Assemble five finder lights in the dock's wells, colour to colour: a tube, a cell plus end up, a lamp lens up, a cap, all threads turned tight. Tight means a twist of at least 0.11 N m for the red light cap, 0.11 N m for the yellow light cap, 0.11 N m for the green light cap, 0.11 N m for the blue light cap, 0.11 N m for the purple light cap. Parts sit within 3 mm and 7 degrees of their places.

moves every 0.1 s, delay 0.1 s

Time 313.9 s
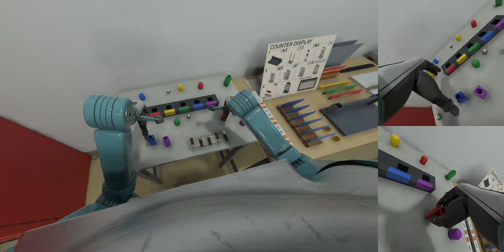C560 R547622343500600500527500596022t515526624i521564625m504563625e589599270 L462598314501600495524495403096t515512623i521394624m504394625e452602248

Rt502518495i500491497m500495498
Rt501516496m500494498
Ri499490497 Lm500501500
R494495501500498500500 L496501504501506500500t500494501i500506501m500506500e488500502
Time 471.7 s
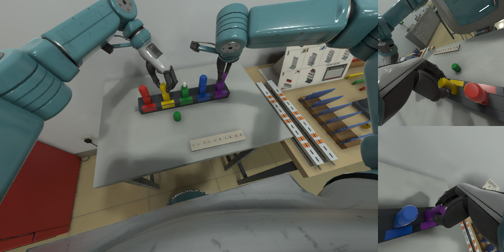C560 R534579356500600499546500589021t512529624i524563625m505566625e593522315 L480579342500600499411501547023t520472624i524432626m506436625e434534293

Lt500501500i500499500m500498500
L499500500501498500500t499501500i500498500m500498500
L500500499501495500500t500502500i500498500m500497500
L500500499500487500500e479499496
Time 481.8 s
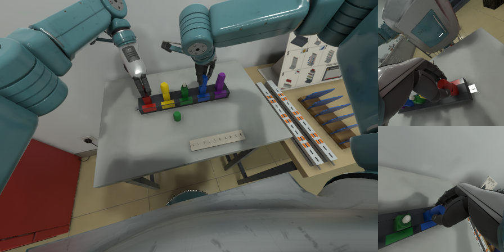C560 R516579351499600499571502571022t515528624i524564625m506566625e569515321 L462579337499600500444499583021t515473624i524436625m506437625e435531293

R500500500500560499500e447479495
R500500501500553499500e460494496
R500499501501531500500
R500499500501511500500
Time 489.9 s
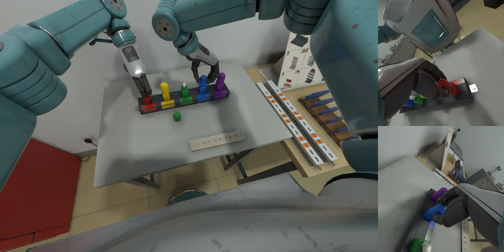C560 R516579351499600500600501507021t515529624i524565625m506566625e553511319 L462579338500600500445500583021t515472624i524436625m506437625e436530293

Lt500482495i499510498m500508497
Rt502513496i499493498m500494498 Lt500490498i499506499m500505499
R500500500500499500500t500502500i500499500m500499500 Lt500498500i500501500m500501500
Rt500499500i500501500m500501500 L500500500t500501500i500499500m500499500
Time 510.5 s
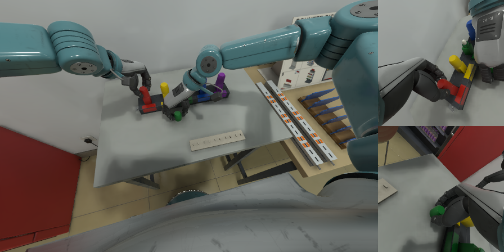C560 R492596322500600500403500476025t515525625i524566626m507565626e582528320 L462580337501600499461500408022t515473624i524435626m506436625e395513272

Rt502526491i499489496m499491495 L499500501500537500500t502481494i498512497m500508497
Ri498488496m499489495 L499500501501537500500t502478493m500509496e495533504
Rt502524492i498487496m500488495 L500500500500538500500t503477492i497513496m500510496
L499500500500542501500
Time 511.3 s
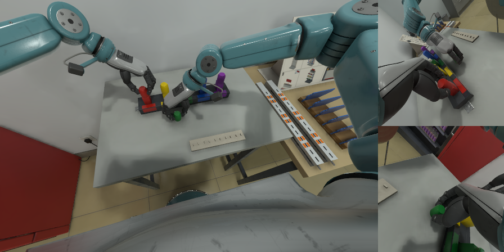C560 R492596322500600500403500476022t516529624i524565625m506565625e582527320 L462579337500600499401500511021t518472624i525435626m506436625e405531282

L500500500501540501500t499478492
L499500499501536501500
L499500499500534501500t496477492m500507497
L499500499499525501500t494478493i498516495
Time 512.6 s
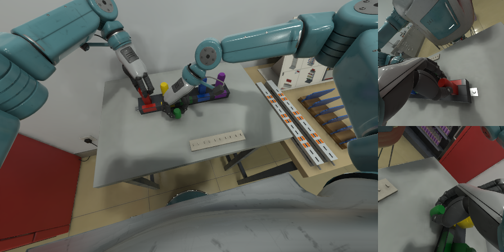C560 R492590325500600501407500463022t516529624i524565625m506565625e581528320 L462579337499600500428499569023t524473624i525433626m505437624e426532291

R508456534500461500500e467493506 L499499500t499502500i500498500m500497500
R509459537500460500500e455491506 L499495499500499500500t497507500i500493499m500492500
R509469535500460500500e446492504 L500485499500496500500t495509500i499491499m501489500
R508480531500463499500t501523492e442494500 L500477497500492500500t494507500m501491501e486486495
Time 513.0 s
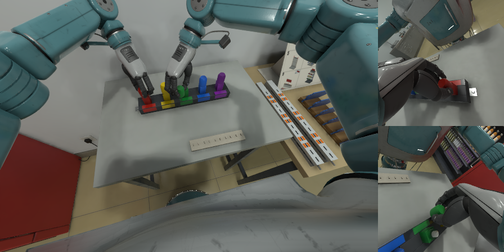C560 R496573339499600500440500420022t516529624i524565625m506565625e564525322 L462578337499600499427500569033t522477624i525428626m505431624e425530291

R505493520500474499500e455497498 L499479488501485500500i499497500m501495501e464487487
R502502509500485499500 L498485477501478500500t497502500e446492477
R501508504501491499500 L497488471500473499500m500499500e443496471
R501507503501494499500 L497489467500470499500e445495465
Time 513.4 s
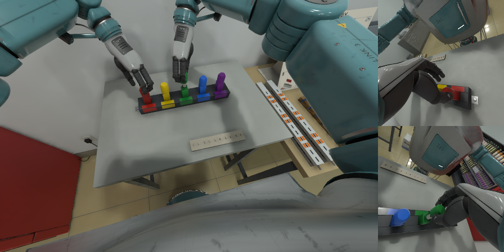C560 R498571346499600499471499404022t515529624i524565625m506565625e551525322 L461569330498600500410498544045t516483624i524423625m506424625e407526283

L497490459500467499500t499500500e444492456
L496492452500464499500
L495493448500459499500
L496494446500457499500
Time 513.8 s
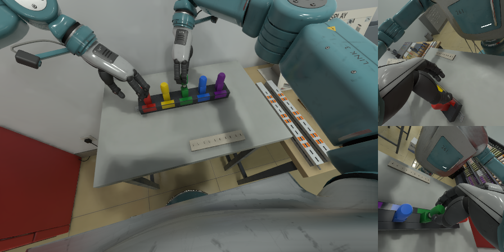C560 R498572346499600500473499404022t515529624i524565625m506565625e550526322 L459566311498600501400498494045t515483624i523423625m506423625e385522263

L498496456500462498500
L500497471500471498500e485489467
L500499487499483499500
L500500496
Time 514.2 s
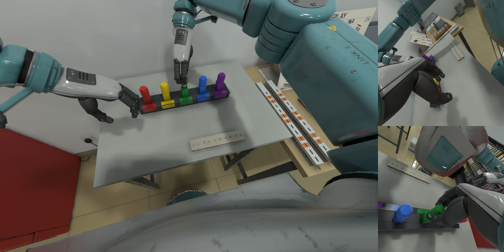C560 R498572346500600500473500404022t515529624i524565625m506565625e550526322 L459564298499600501412500453045t515483624i523423625m506423625e377518248

hold
hold
hold
R500503501500500499500
R500507502499500498500
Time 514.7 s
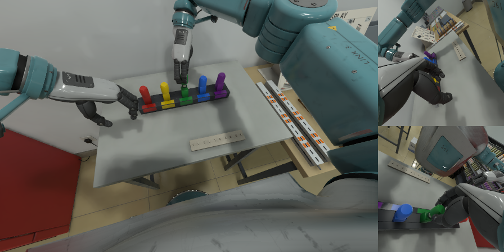C560 R498572347500600500473500404022t515529624i524565625m506565625e549526322 L458564298500600500412500452045t515483624i523423625m506423625e377518248

R500509501 L500500500
R499509500
R500509500
R500508500
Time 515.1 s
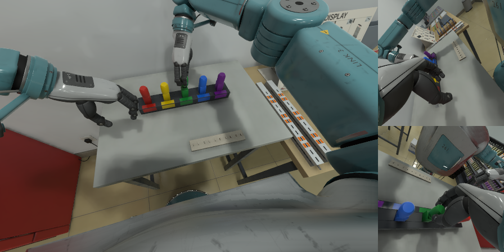C560 R498576347501600499473499404022t515529624i524565625m506565625e548528321 L458564298500600500412500452045t515483624i523423625m506423625e377518248

R500506500
R500505500
R500504500
R500503500
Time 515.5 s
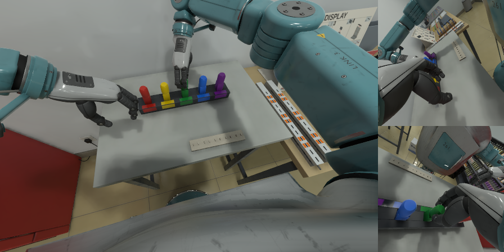C560 R498578347501600499473499404022t515529624i524565625m506565625e548529321 L459564298500600500412500452045t515483624i523423625m506423625e377518248

hold
R500502500500503500500
R500502500500521500500 L500500500
R500502500500540500500e552498505
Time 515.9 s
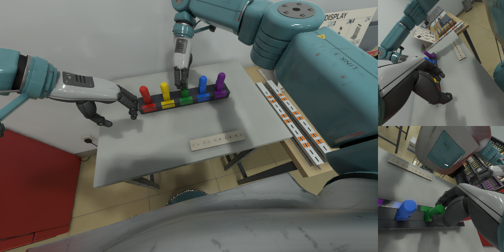C560 R498578347501600499462500407022t515529624i524565625m506565625e552529322 L459564298500600500412500452045t515483624i523423625m506423625e377518248

R502502500500551500500
R501502500500553500500
R500501500500554500500e556491492
R501501500500553501500
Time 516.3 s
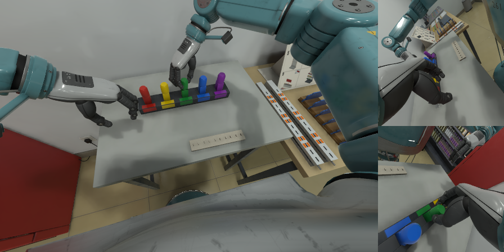C560 R498578347501600499406501466022t515529624i524565625m506565625e576526321 L459564298500600500412500452045t515483624i523423625m506423625e377518248

R501502500500550501500e537478488
R500501500500547501500e524469488
R500501500500542501500e510461489
R501501499500537501500
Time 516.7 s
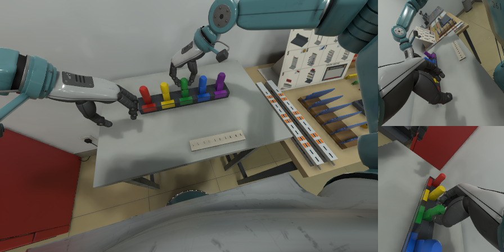C560 R498578347500600499403500523022t515529624i524565625m506565625e587514317 L459564298500600500412500452045t515483624i523423625m506423625e377518248

R501501499500534501500e495471493
R500502499499535500500e496490499
R500502500499538500500e497508504 Le501499500
R500501501500539500500e495516507
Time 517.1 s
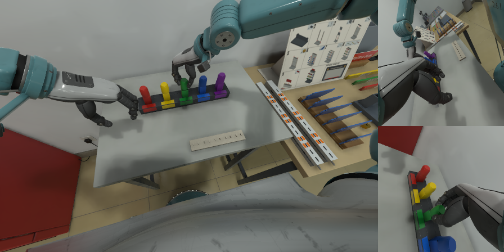C560 R498579347499600499426500567022t515529624i524565625m506565625e585509316 L458565298500600500412500452045t515483624i523423625m506423625e377518248

R500501501501528500500
R500501501501513500500
hold
hold
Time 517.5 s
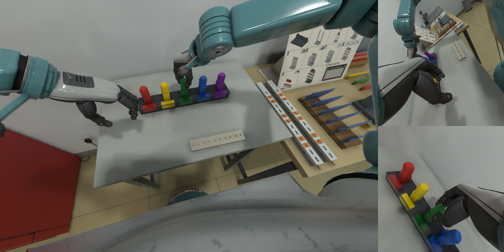C560 R498579347498600500445499583022t515528624i524565625m506565625e583511317 L459564298500600500412500452045t515483624i523423625m506423625e377518248

hold
R500501500499499500500t501514496i499492498m500493498
Rt500502500i500499500m500499500
R501501500500499500500t500499500i500501500m500501500
R501501500500499500500t500499500i500502500m500502500
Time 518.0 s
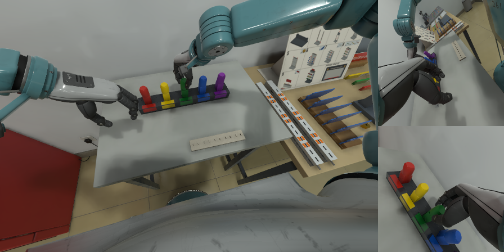C560 R498578347498600500444499583024t515527625i524565626m506566625e584511317 L459564298500600500412500452045t515483624i523423625m506423625e377518248

R501501500500496500500t500499500i500502500m500502500
R500501501500492500500t500498500i500502500m500503500
R500501500500481500500t500496500i499504500m500504500e508498497
R500500500499469500500m500503500
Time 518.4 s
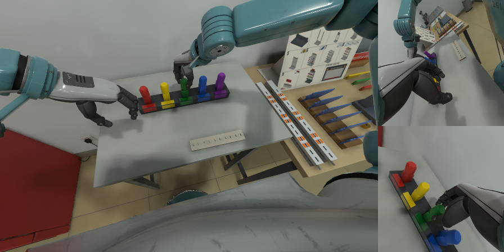C560 R498579347498600500437499577029t515525625i524568626m506569625e586512316 L459564298500600500412500452045t515483624i523423625m506423625e377518248

R501499501500464500500t500498500
R500499502500464500500
R500500501500464500500e502516503
R500500501500463500500
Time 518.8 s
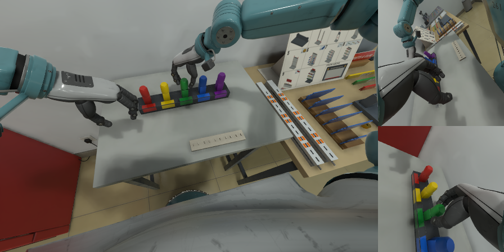C560 R499579347499600498405500531034t515522625i523571626m507571625e588516316 L459564297500600500412500452045t515483624i523423625m506423625e377518248

R499500500500460501500
R499500499500456500500
R499500500500451500500e468520511
R499500500500447500500
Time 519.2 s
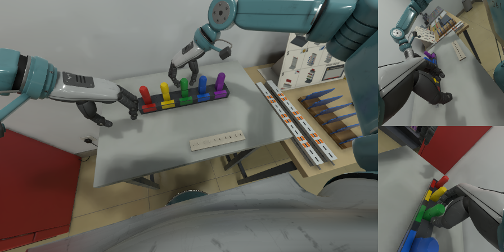C560 R499579347500600498402500479034t515522625i523571626m507571625e580526320 L458564298499600500412500452045t515483624i523423625m506423625e377518248

R499500500500445501500
R499500500500445500500e437505504
R499500500501445500500
R499500501501445499500
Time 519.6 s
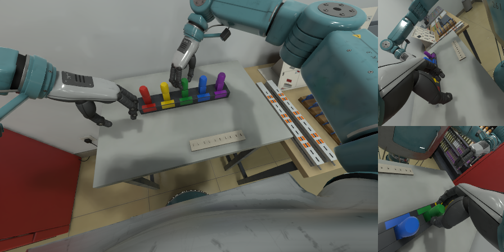C560 R498578347500600498445498416034t515522625i523571626m507571625e555529322 L459564297499600500412500452045t515483624i523423625m506423625e377518248

R500500500501459499500
R500499499501480499500
hold
hold
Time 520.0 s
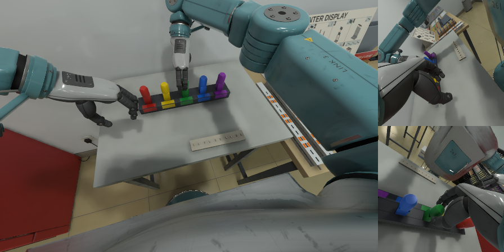C560 R498578347501600499490499401034t515522625i523571626m507571625e542530320 L459564298499600500412500452045t515483624i523423625m506423625e377518248

hold
hold
Rt500502500i500498500m500499500
R500500501501501500500t500506500i500494500m500495500
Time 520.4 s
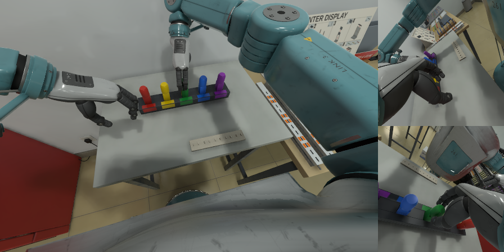C560 R498578347501600499489499401033t515523625i523571626m507571625e542530320 L459564297500600500412500452045t515483624i523423625m506423625e377518248

R500499501501501501500t500506500
R500499501501501501500t500506500i500494500m500495500
Rt500500499i500499500
R500500500500502500500t501509497i500495498m500496498
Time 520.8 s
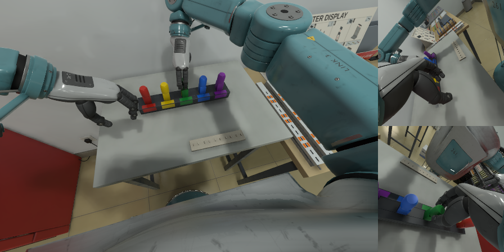C560 R498578347500600500488500401025t515526625i524566626m507567626e543529320 L459564297500600500412500452045t515483624i523423625m506423625e377518248

R500500500500504500500t502518495i499491497m499493497
R501500500500511500500t503525492i498488496m499490496e515497503
R501500500500521500500
R501500500501537500500m500490496
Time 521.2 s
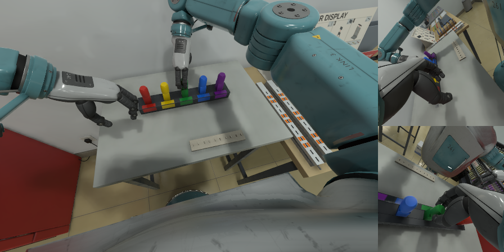C560 R498578347501600501466501406021t515529624i524565625m506566625e549529322 L459564298500600500412500452045t515483624i523423625m506423625e377518248

R500500500500551500500e563498504
R501500500500558500500
R501500500500559501500e562490494
R501500500500557501500
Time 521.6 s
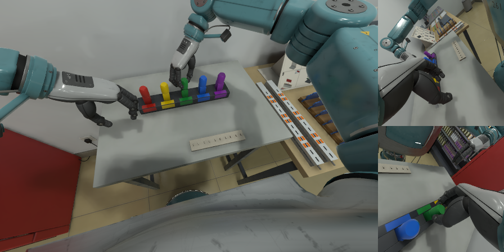C560 R498578347502600500413502451021t515529624i524565625m506566625e575527322 L459564298500600500412500452045t515483624i523423625m506423625e377518248

R501500500500554501500
R500500499500548501500e527471488
R500500499500541501500
R500500500501537501500e503465491
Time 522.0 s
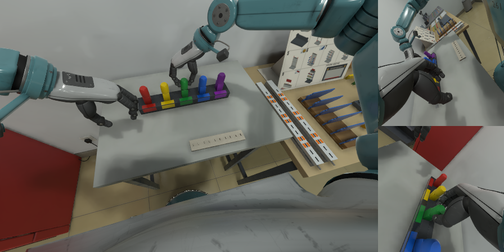C560 R499579347501600499402501518021t515529624i524565625m506566625e587516317 L458564298500600500412500452045t515483624i523423625m506423625e377518248

R500500500500536500500
R500500500500535500500e494479496
R500500500500535500500
R500500500500537500500
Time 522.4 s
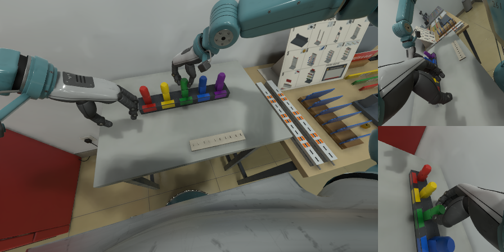C560 R499578347501600499427501568021t515529624i524565625m506566625e584506315 L459564297500600500412500452045t515483624i523423625m506423625e377518248

R500500501500543500500
R499500501500550500500
R499500501500555500500e456492505
R499500500501558500500
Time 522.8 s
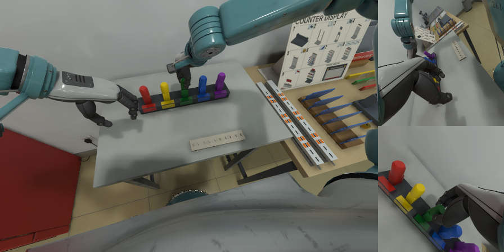C560 R498579347500600499491501600021t515529624i524565625m506566625e572504317 L459564298499600500412500452045t515483624i523423625m506423625e377518248

R499500500501559500500e446499502
R499500501501559500500
R500500501500559500500e452507498
R500500500500559500500
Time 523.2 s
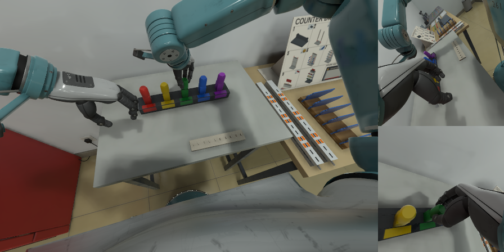C560 R498579347499600499561501580021t515529624i524565625m506566625e551505317 L459564298499600500412500452045t515483624i523423625m506423625e377518248

R500500500500559499500
R500500500500556499500
R500500500501537499500
R500500500501515500500
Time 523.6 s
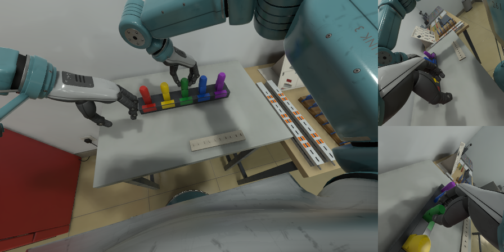C560 R498578347499600500598501518021t515529624i524565625m506566625e538513316 L459564297499600500412500452045t515483624i523423625m506423625e377518248

hold
R501500500500500500500
hold
Rt502512497i499493498m500494498
R500500501500498500500t500501500i500499500m500499500
